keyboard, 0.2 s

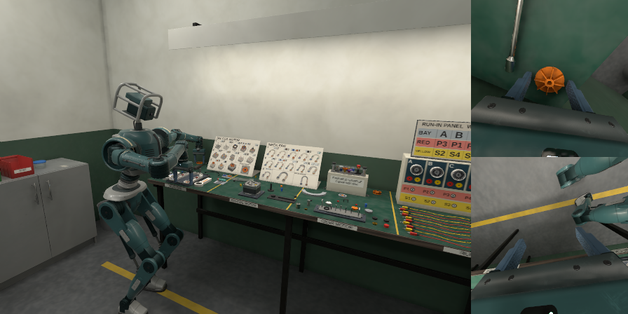R -292 485 1388, 2 100 -1, -89 2 46, 100. L -322 597 2269, 2 100 1, -98 2 19, 69. Base. Camera 611, 0 23 97, 100 -2 0

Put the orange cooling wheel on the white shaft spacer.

-
